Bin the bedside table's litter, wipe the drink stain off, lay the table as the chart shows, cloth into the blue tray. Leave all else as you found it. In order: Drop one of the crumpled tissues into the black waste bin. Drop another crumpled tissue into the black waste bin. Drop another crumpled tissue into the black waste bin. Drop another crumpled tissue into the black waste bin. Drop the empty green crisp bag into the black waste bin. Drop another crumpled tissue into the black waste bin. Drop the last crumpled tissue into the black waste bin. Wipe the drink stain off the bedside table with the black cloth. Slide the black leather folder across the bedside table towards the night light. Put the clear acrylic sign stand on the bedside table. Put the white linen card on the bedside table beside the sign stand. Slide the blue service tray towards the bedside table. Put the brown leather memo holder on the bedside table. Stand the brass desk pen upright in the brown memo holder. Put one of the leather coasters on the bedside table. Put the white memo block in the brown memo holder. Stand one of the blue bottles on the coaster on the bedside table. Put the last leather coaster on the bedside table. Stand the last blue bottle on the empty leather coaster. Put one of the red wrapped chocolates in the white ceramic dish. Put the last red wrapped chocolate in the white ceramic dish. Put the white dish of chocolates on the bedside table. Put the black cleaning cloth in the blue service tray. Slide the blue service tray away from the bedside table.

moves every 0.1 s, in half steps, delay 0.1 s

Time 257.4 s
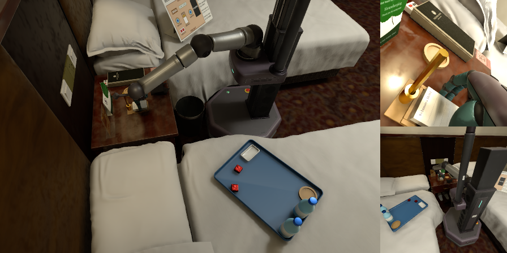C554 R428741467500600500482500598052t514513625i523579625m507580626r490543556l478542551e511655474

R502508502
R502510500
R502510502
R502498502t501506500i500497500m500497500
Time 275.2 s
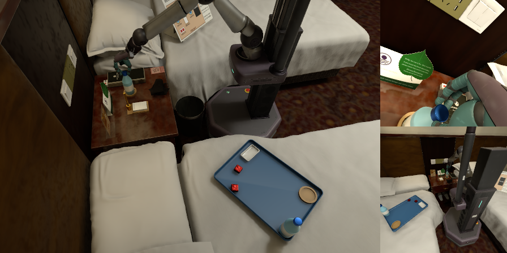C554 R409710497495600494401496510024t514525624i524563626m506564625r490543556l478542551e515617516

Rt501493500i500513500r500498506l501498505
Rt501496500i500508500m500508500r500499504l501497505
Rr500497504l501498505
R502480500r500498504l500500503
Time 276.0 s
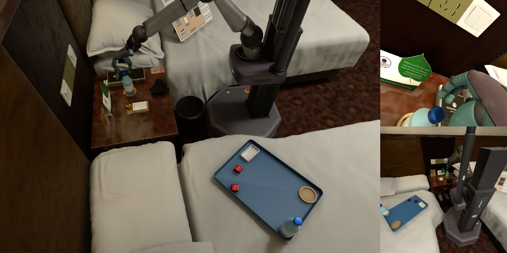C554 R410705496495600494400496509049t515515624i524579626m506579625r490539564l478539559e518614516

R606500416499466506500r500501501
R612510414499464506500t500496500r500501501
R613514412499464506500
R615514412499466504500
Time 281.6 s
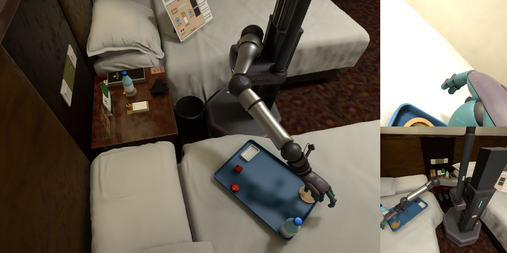C554 R630743337524593471560462430088t515495625i524598626m506598625r490540566l479539560e553684442

R465502534
R472498529
R484486519e476486510
R494474511502502500500e489476504
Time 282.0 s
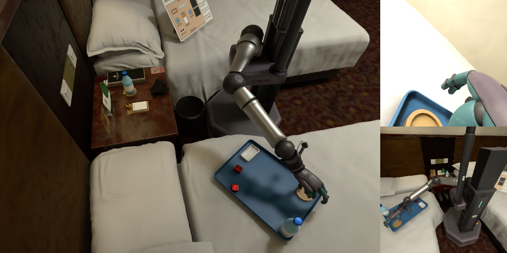C554 R626745342524593471560462430088t515496625i524598626m506598625r490540566l479539560e546682444

R501472506506510501500
R503482507511520504500
R501494506517530505500
R498502508521536508500
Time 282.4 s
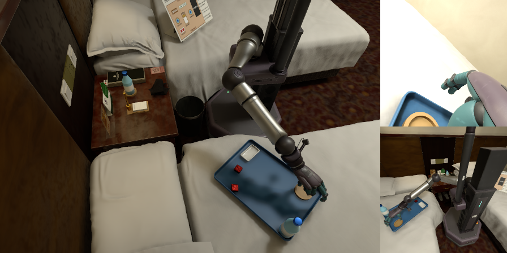C554 R625742344523594473557465426088t515496625i524598626m506598625r490540566l479539560e546674444

R495506505523540508500
R495506505522542510500
R493508505522542510500
R495508505522542510500e589466501
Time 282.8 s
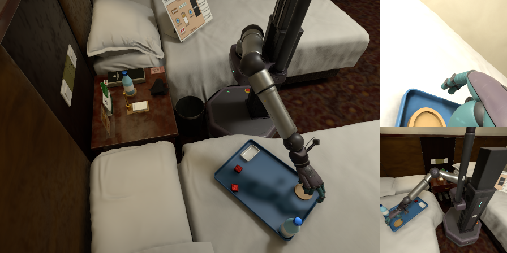C554 R624743345514597481542477412088t515496625i524598626m506598625r490540566l479539560e564653442

R495508505523540508500e567488501
R495508505521538508500
R497508506519532508500
R499506504515524507500
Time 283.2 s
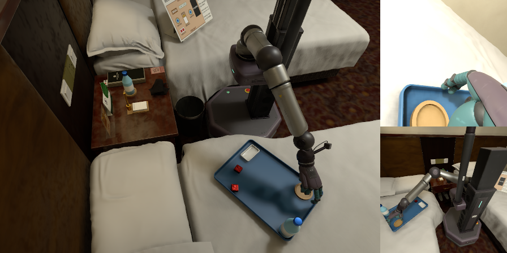C554 R623745346505600492521491403088t515496625i524598626m506598625r490540566l479539560e577648443

R499504504509514504500
hold
hold
hold
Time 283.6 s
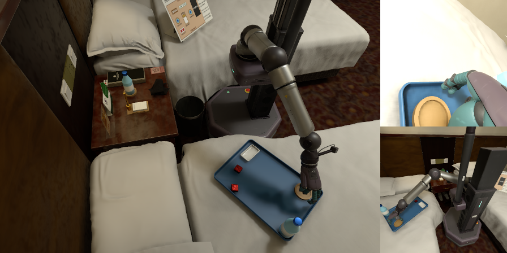C554 R623746347502600498510498401088t515496625i524598626m506598625r490540566l479539560e581649443

hold
hold
R498500502
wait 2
R498500502t500502500m500498500
R495500503500502502500t500506501i499498500m500496500r500500498l500500499
R495502503t500501500i499500500m500499500r500500499l500499500
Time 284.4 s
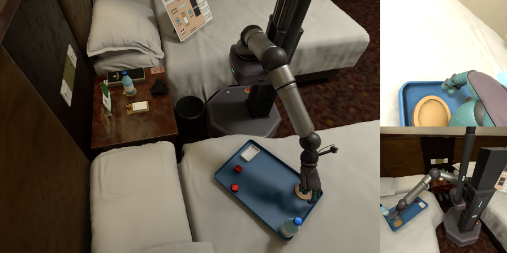C554 R622746347502600498510498401086t515497625i524598626m506597625r490540566l479539559e581649443

R497504504t500505500i500498500m500497500r500500499l500500499
R497508504t500498500i500501500m501500500r500500501l500500501
R498512502t500503500i500498500m500498500r500500499l500500499
R500512502t500497499i500500499m500502500r500500501l500500501
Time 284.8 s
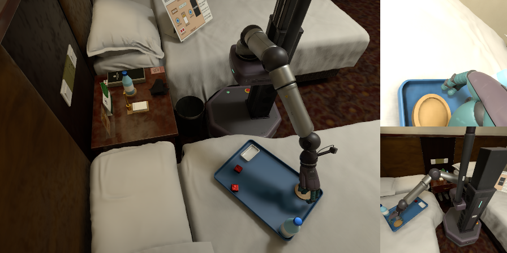C554 R622747347501600498509498400082t515499625i523597626m506595625r490540565l479539559e582649443

R500512502
R500510502
R500510502
R500512500
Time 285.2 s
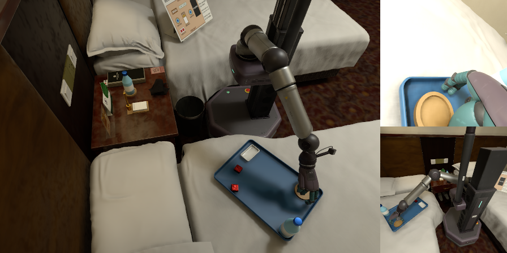C554 R622749347501600498509498400084t515497624i523596625m506596625r490540566l479539560e582650442

R500512500
R500512502
R500512502
hold
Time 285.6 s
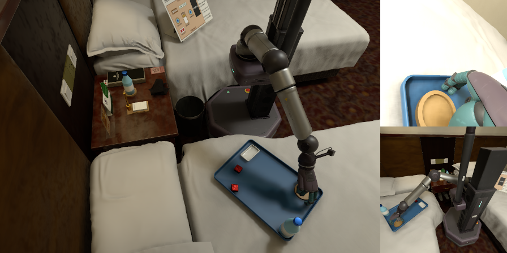C554 R622752347501600498509498400084t515497624i523596625m506596625r490540566l479539560e583652442

R500498502
hold
hold
hold
hold
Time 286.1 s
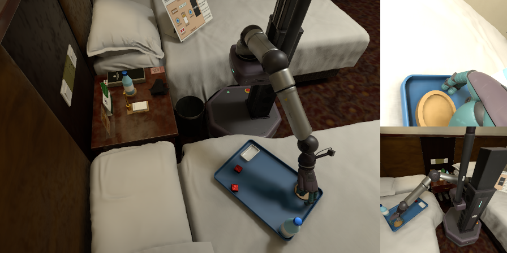C554 R622752347501600498509498400084t515497624i523596625m506596625r490540566l479539560e583652442

hold
Rt500507500i500493500m500495500
Rt500506500
Rt500506500i500493500m500495500
Rt500506500i500493500m500495500
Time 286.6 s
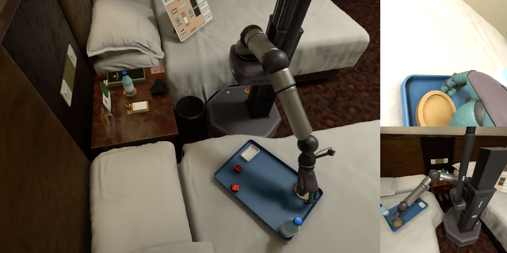C554 R622751347501600498510498400075t515501624i523590625m506592625r490540566l479539560e583652442

Rt500507500i500493500m500495500
Rt500502500i500499500m500495500
Rm500495500
Rt500505501i500497501m500499500
Rt500510501i500494501m500498500r500500499l500500498
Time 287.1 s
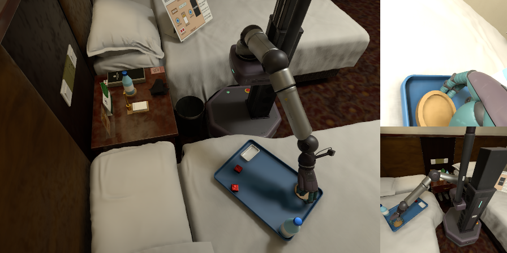C554 R622751347501600498509498400071t515502624i524588625m506587625r490540566l479539560e583652442

Rt500514500i500493500m500496499r500500497l501500497
hold
Rr500500497l501501497
Rt501513500m500496500r500500497
Ri499493500r500500497l500500498
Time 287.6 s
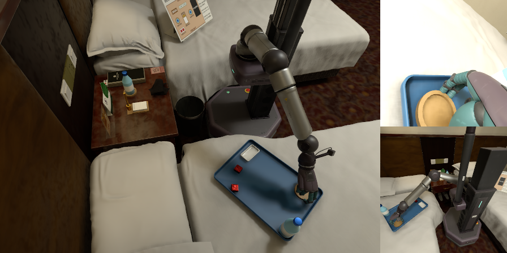C554 R622751347501600498509498400069t515503624i524587625m506587625r490540562l479540556e583652442

Rr500500497l500500498
hold
Rr500501497l500501498
R500482502
R498454502
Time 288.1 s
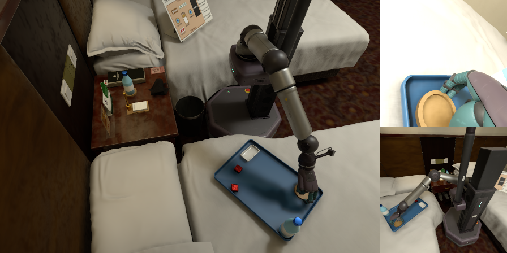C554 R622751347501600498509498400069t515503624i524587625m506587625r490541558l479540553e583652442

R475428512498504500500r499501498l500501498
R444414524500510500500
R411418540500514500500
R391426548500518500500r500502499
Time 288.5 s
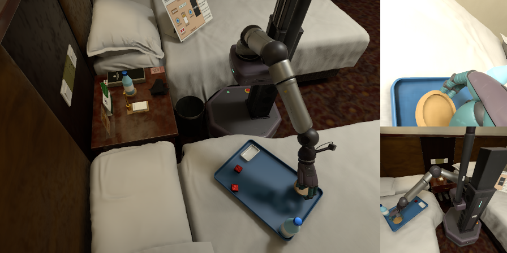C554 R617741349501600498506498400069t515503624i524587625m506587625r490542556l478542551e580644444

R380434552500520500500
R378438554500522500500
R378440554502522500500
R375442556502520500500e444436557
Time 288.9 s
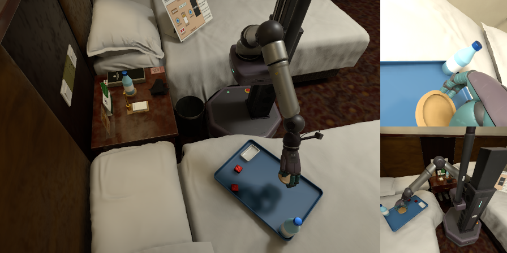C554 R597730357501600497495497400069t515503624i524587625m506587625r490543556l478542551e573628453

R375442556502520500500e444442558
R375446556500520500500e446446559
R375448556500522500500e454450558
R373454557502524500500e456456559
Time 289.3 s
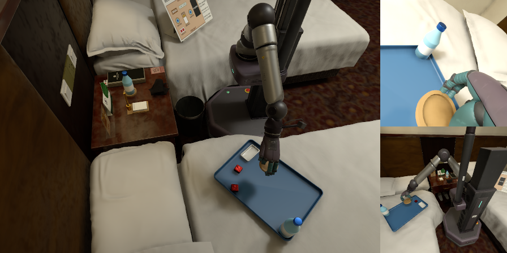C554 R577720366501600497483498401069t515503624i524587625m506587625r490543556l478542551e565617463

R371458557502524502500e458462557
R371462557502524502500
R371468559500524502500
R369472558500526500500
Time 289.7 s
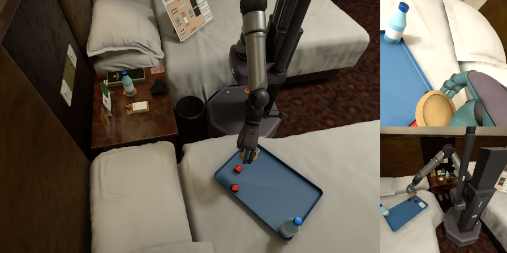C554 R555714375500600498470498405069t515503624i524587625m506587625r490543556l478542551e558610473

R367478558500526500500
R367482558502526500500
R367488558502526500500
R368492560502528500500
